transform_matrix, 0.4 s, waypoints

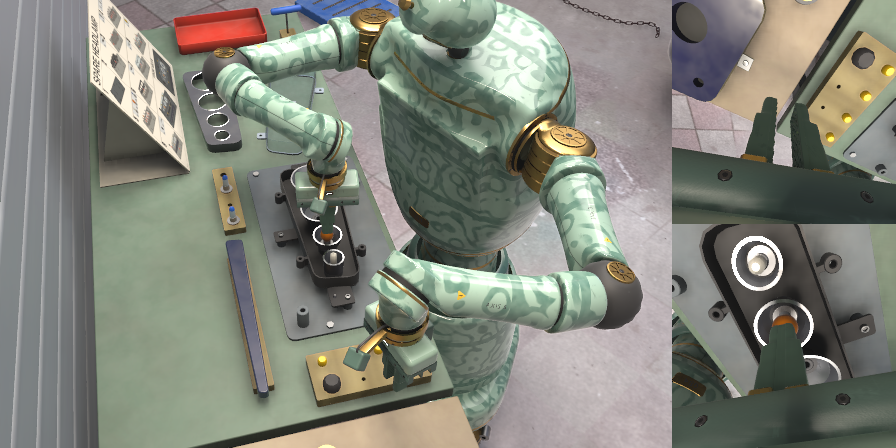R 388 -18 96, 0 0 -100, 83 -56 0, 0. L 541 339 173, 0 0 -100, -14 -99 0, 15. Base. Camera 967 732 1083, -43 -54 -72, -78 62 0
right matrix: 0.562 0.827 0.002 0.388 0.827 -0.562 0.001 -0.018 0.002 0.001 -1.000 0.096; gripper: 0.000
left matrix: 0.990 -0.142 -0.004 0.541 -0.142 -0.990 -0.003 0.339 -0.004 0.003 -1.000 0.173; gripper: 0.015
base: 0.000 0.000 0.000

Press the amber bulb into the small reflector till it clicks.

right matrix: 0.562 0.827 0.001 0.387 0.827 -0.562 0.000 -0.019 0.001 0.001 -1.000 0.082
left matrix: 0.990 -0.142 -0.005 0.541 -0.142 -0.990 -0.003 0.339 -0.004 0.003 -1.000 0.173
